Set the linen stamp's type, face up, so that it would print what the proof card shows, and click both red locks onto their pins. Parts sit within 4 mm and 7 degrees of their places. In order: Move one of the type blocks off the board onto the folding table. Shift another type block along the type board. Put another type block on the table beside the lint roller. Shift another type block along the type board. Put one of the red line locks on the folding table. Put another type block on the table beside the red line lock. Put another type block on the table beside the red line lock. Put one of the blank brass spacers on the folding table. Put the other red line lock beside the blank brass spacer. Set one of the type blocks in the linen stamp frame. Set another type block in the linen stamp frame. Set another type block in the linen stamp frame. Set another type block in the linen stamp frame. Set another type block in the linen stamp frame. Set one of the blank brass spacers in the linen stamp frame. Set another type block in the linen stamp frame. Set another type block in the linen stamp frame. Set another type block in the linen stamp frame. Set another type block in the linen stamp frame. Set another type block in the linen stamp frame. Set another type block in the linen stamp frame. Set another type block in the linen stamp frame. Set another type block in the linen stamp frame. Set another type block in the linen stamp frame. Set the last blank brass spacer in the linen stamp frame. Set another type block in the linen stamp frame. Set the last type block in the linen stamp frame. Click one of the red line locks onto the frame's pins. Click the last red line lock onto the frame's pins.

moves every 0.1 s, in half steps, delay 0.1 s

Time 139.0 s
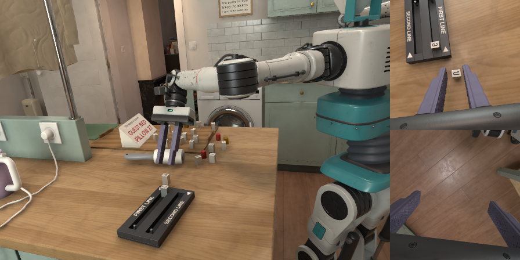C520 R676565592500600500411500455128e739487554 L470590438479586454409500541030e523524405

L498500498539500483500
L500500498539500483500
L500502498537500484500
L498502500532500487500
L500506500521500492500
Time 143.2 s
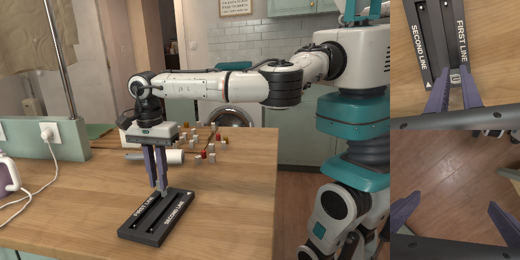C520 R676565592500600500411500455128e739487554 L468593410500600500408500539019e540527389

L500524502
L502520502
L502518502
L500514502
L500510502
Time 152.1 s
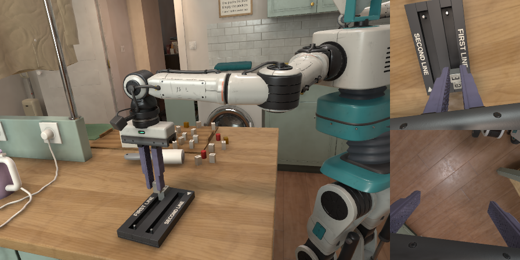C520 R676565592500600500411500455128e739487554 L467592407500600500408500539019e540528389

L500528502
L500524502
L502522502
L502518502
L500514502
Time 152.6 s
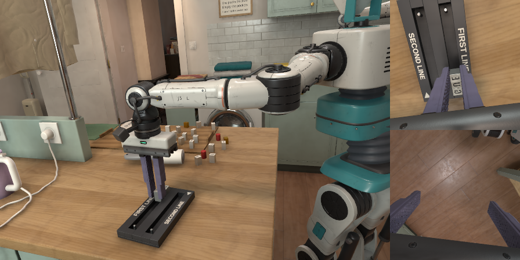C520 R676565592500600500411500455128e739487554 L467598407500600500408500539019e540529389

L500510502
hold
hold
L500500502500500500511
hold
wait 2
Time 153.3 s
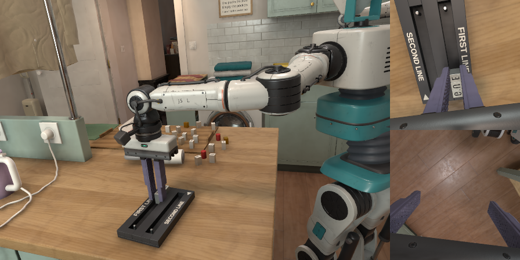C520 R676565592500600500411500455128e739487554 L467600407500600500408500539019e540530389

hold
hold
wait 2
L500480500
L500462502500502500500
L509464514500508500500
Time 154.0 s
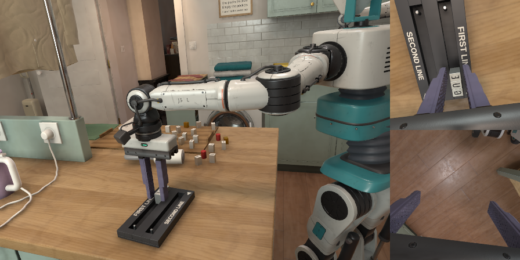C520 R676565592500600500411500455128e739487554 L467598408500600500408500539030e540529389

L521474532500514500500
L535482560500526500500e511506494
L547486586500540500500
L556480603500548498500
L561474612500550498500
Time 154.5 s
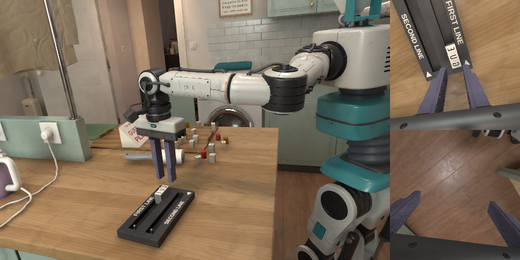C520 R676565592500600500411500455128e739487554 L474591420499600500418499557030e542529388

L557480617502552498500
L550490618502552498500e464506524
L544496620502552498500
L538500621502554498500
L530500622502554500500
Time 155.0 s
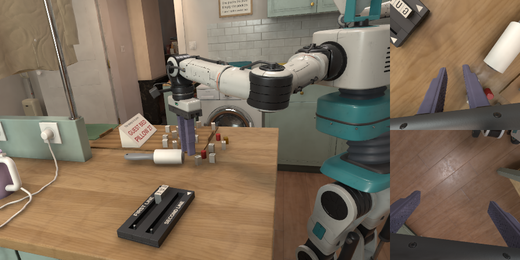C520 R676566592500600500411500455128e739487554 L489587452500600499454500589030e534528393

L522502622502552500500
L514508624502552498500
L506516625502552500500
L500524627500552500500
L494526626500552500500
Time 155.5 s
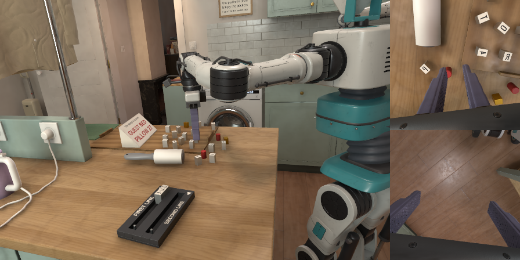C520 R676565592500600500411500455128e739487554 L494588486500600500504500600030e516526414

L486516628502552500500
Re500500500 L482504627502550502500e470498617
L482498618502546502500e481494612
L482494606502542502500e491494600
L483496575502530502500
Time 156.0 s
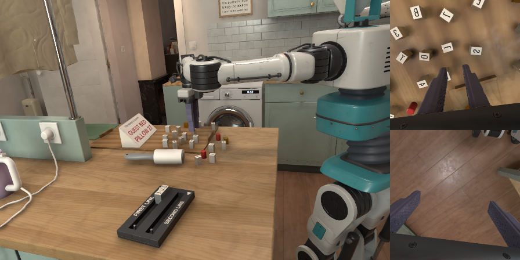C520 R676566592500600500411500455128e739487554 L492592520501600499550500587030e505526447

L487496546502518502500
L494498520502508502500
L497500505
hold
hold
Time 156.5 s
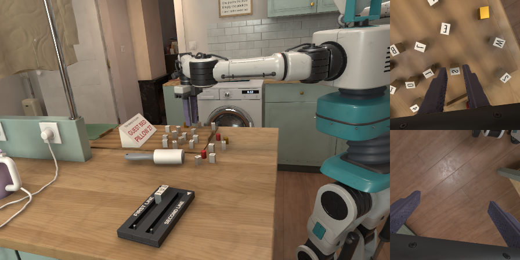C520 R676565592500600500411500455128e739487554 L490591532500600500563500577030e505526459

L500500500500500500500
hold
L500508500
L500520498
L500532498500498500500
L498534500
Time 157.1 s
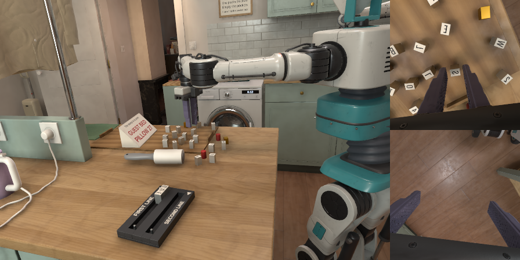C520 R676565592500600500411500455128e739487554 L489593532500600500563500577030e505527458

L498528500
L500518500
L500508500
hold
hold
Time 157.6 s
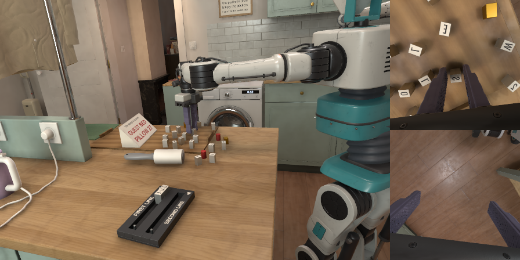C520 R676565592500600500411500455128e739487554 L489600532500600500563500578030e505529458

L500500500500500500470
hold
hold
hold
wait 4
L500480500
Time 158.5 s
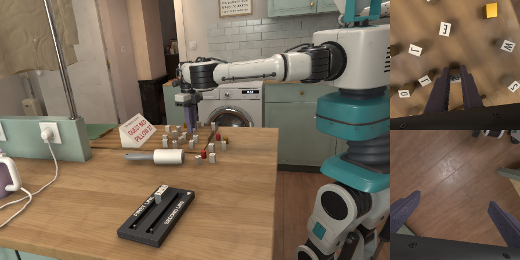C520 R676565592500600500411500455128e739487554 L489600532500600500563500578019e505529458

L499458496
L498446480500492500500
L493444458500482500500
L487454427500470500500
L481468402500460498500
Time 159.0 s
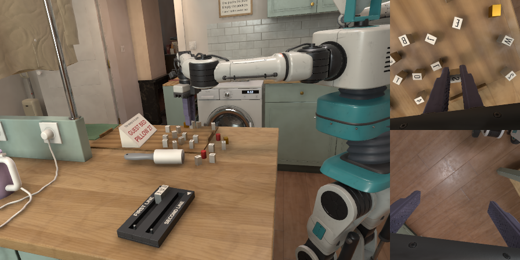C520 R676566593500600500411500455128e739487554 L488588525499600501555500583019e505526454

L479480384500454498500
L478484378500450498500
L478490376498448500500
L477498374498448500500
L477500374498450498500
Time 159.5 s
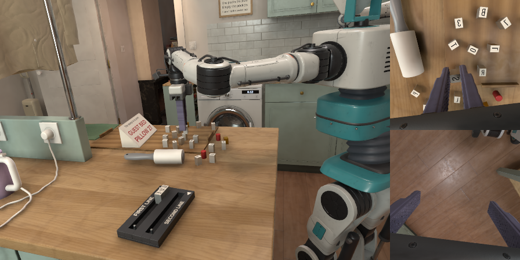C520 R676565592500600500411500455128e739487554 L482583493499600501512499599019e510526427

Re500500500 L477500374498450498500e546510419
L478500376498448500500
L478500376500448500500
L477500374500448500500
L475500374498448500500
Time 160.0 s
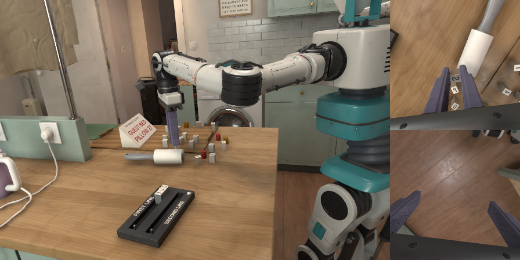C520 R676565592500600500411500455128e739487554 L476584458500600501463499593019e523528404

L476502376498450500500e543508460
L478506376498450500500e542512465
L477516374498448500500
L478524376498450500500
L478518386500454500500
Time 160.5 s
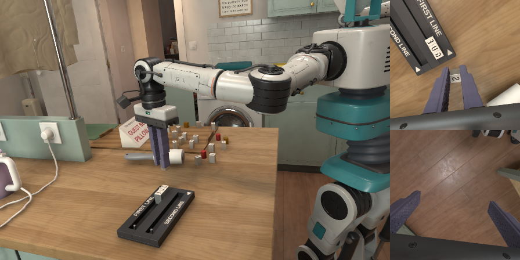C520 R676565592500600500411500455128e739487554 L469586424500600500423500564019e535530392

L481510400498458500500
L487514427498470500500
L491518457498482500500
L496514480
L497504497
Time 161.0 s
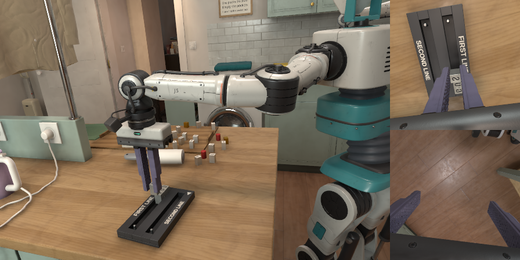C520 R676565592500600500411500455128e739487554 L465591403501600500408501539019e539529390

hold
hold
L500512502
L500524502
L500528500e504514499
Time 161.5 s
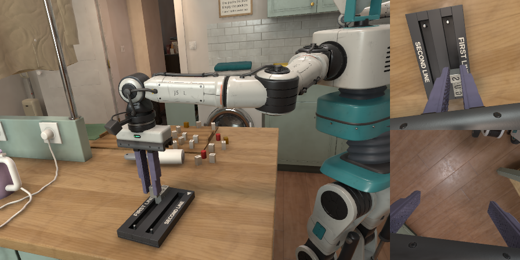C520 R676565592500600500411500455128e739487554 L465593403500600500408501540019e539530390

L500524502
L500522502
L503518503
L501514504
L500510502
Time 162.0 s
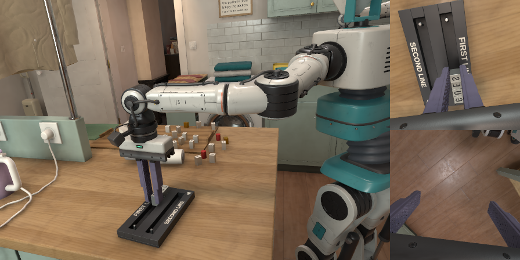C520 R676565592500600500411500455128e739487554 L465599404500600500408500540019e539532390

hold
hold
L500500502500500500511
hold
hold
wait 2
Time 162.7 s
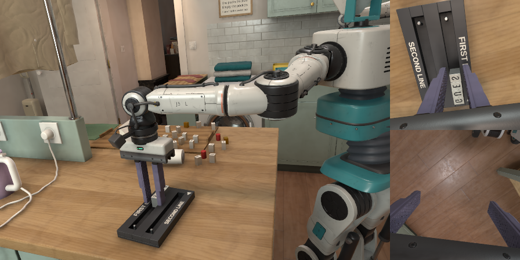C520 R676565592500600500411500455128e739487554 L465600404500600500408500540030e539532390

hold
L500480498
L502462502
L517464511500502500500
L534474524500506500500
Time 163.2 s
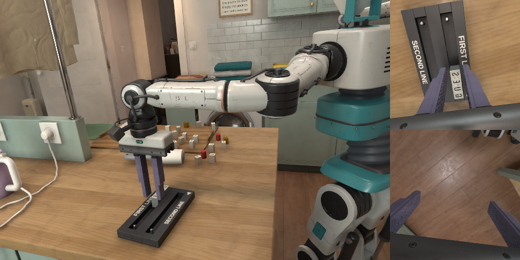C520 R676565592500600500411500455128e739487554 L467594405500600500408500540030e540531389

L561486544500514500500
L585496564500520500500e551512473
L599500579502522500500e554516474
L603500589502524498500e543508481
L595500592502526498500e525508491
